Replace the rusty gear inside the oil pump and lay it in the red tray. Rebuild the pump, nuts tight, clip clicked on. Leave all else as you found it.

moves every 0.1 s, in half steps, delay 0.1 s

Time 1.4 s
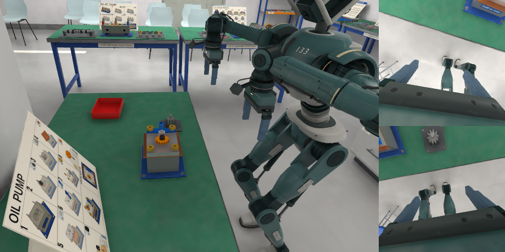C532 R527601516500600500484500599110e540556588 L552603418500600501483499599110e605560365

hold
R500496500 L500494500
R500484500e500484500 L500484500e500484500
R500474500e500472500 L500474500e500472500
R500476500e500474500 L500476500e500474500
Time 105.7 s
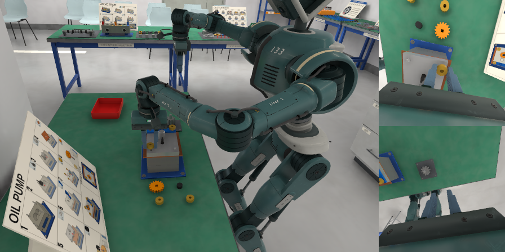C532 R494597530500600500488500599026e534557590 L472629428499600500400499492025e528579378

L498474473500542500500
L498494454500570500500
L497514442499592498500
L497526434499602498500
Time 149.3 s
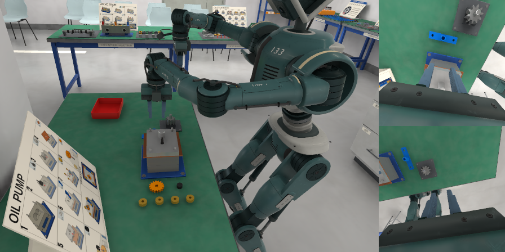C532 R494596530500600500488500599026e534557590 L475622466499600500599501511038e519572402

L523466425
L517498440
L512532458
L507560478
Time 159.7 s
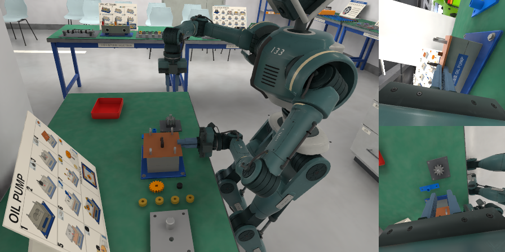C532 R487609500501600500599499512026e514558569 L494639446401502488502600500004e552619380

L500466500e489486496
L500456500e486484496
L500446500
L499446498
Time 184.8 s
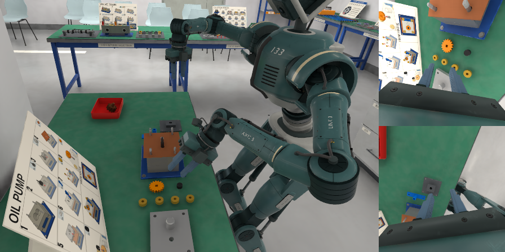C532 R492606530500600500581500559040e535559591 L493634394449586493585551510038e572580342

L497510398507500441500
L496516403507500441500
L496524412507500447500
L498530433506502461500
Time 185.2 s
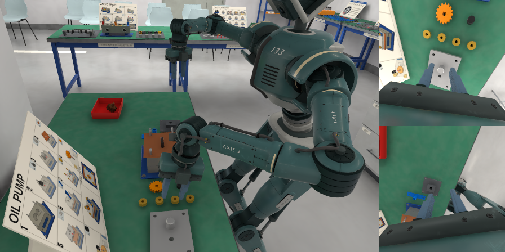C532 R493606530500600500581500559040e535559591 L492637373490599499599510512038e567578343

L500532463502500477500
L501524486
L500512497499500498500
hold
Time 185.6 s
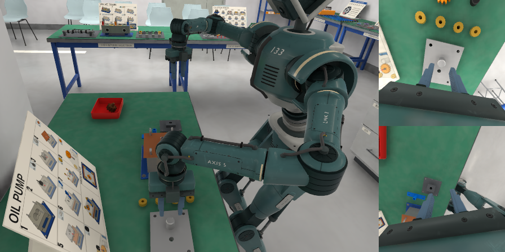C532 R493606530500600500581500559040e535559591 L492642368500600500599500512038e564579345

L500500500
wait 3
L500502500
hold
hold
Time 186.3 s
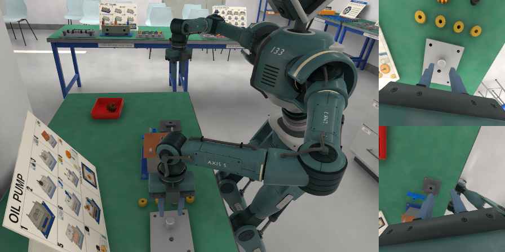C532 R493606530500600500581500559040e535559591 L492642368500600500599500512038e564579345

hold
L499512498
L499526498
L499540498
L500546500
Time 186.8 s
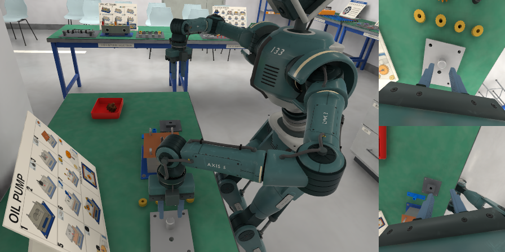C532 R493606530500600500581500559040e535559591 L492646368500600500599500512038e563581346

L500542500
L500530500e497504503
L500516500
hold
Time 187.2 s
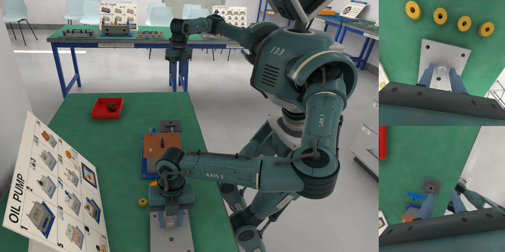C532 R493606530500600500581500559040e535559591 L492654368500600500599500512038e563583346

hold
hold
L500500500500500500462
hold
hold
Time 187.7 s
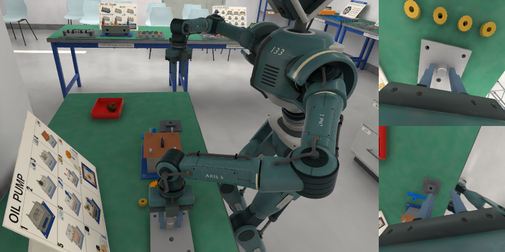C532 R493606530500600500581500559040e535559591 L492654368500600500599500512027e563583346

hold
hold
hold
L500494500
L500486500
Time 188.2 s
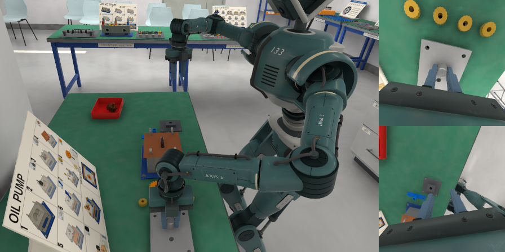C532 R492606530500600500581500559040e535559591 L492654368500600500599500511023e563583347

L498470504
L496450517
L493436541
L489438564
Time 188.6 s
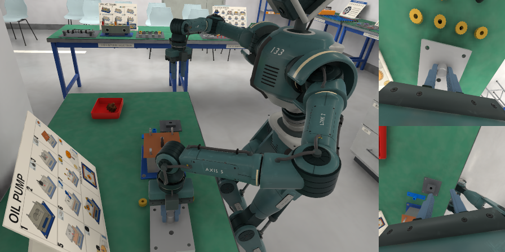C532 R492606530500600500581500559040e535559591 L492646372500600500599500512023e562581346

L486444585
L486452594
L485454597e451494529
L485454597e443488535
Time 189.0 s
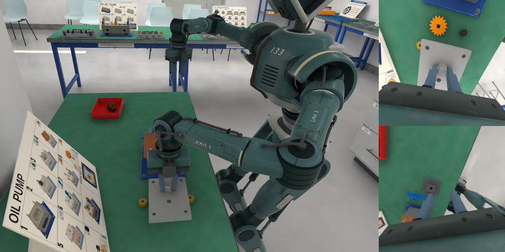C532 R492606530500600500581500559040e535559591 L488635394500600500599500512023e553580351

L487454598
L485454597
L484454598
L485456597
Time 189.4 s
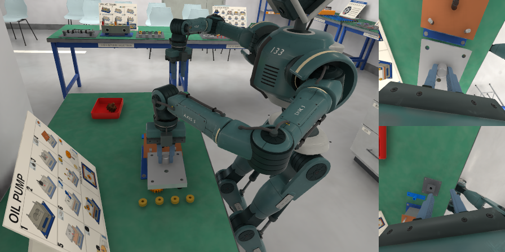C532 R492606530500600500581500559040e535559591 L485627412500600500599500512023e540578361

L485456597
L485454597
L485454597e448476571
L486458591e453474572
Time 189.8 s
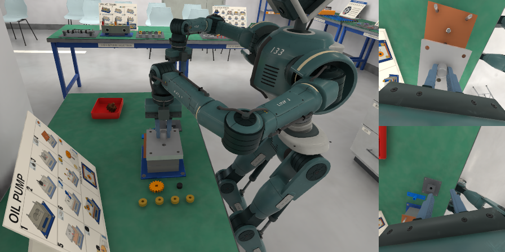C532 R492606530500600500581500559040e535559591 L482618434500600500599500512023e529575375

L488470581e464484565
L492486567e473490555
L493506548
L495524525
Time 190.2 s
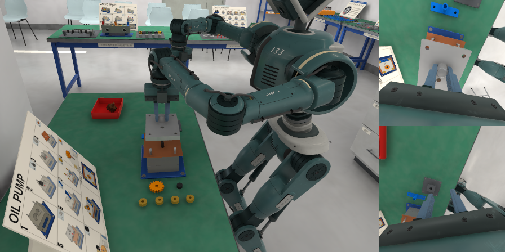C532 R492606530500600500581500559040e535559591 L480617449500600500599500512023e523573387

L499532511499502498500
L500524503
L501514502
hold
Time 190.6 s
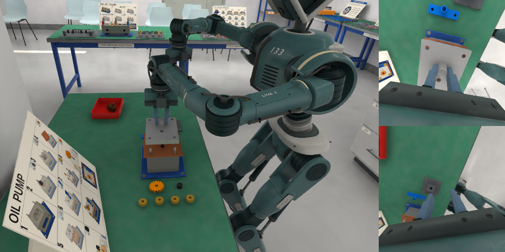C532 R492606530500600500581500559040e535559591 L480622450500600500599500511023e523576389

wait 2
L500496500
L502498499499498498500
L502504499
L500510500
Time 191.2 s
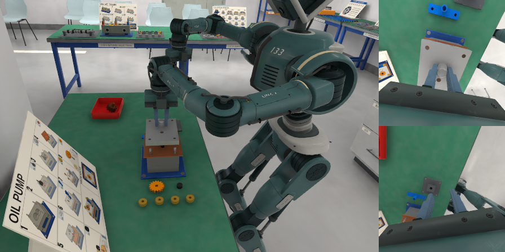C532 R492606530500600500581500559040e535559591 L480623450501600499599499512023e523577389

L500516500
L500518500
L500516500
L502512499
